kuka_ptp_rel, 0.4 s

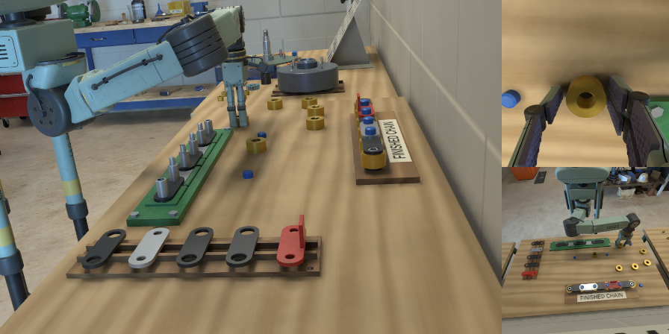R joints 13 108 -82 114 -71 90 96, 524 314 22, 1 0 -100, 11 -99 0, 56. Torso joints 582. Base. Camera 933 -1031 380, -26 90 -33, 96 25 -9

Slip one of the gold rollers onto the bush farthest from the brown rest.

PTP_REL {A1 0.17, A2 -0.21, A3 0.07, A4 -0.14, A5 0.32, A6 0.11, A7 -0.29}
GRIP(31.9)
